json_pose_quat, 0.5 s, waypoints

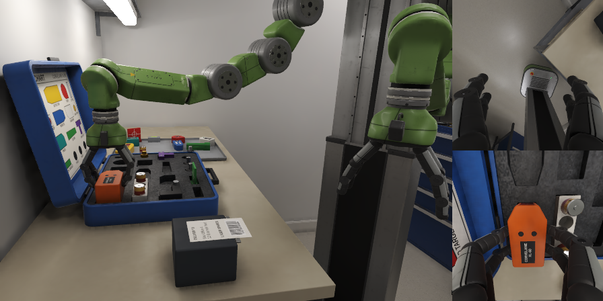R 616 -349 939, 0 0 -100, -87 50 0, 52, tips 19 -33 146, 18 34 146, -18 34 146, -18 -34 146. L 370 229 1026, 0 0 -100, 19 -98 0, 126, tips 18 74 147, 18 -74 147, -18 -74 147, -18 74 147. Base. Camera 907 395 1225, -66 -71 -26, -74 68 3
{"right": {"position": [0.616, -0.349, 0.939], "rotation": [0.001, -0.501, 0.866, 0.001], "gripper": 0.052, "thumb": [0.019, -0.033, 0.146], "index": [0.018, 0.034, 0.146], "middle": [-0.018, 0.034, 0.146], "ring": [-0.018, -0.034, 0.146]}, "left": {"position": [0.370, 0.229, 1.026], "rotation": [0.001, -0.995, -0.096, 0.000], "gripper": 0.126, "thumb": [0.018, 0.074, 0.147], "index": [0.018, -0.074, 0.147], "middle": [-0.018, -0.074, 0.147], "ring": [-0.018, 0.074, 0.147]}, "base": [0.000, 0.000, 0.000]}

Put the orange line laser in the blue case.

{"right": {"position": [0.615, -0.350, 0.928], "gripper": 0.037, "thumb": [0.018, -0.010, 0.139], "index": [0.018, 0.000, 0.135], "middle": [-0.018, 0.000, 0.135], "ring": [-0.018, 0.000, 0.135]}, "left": {"rotation": [0.001, -0.995, -0.096, -0.001]}}
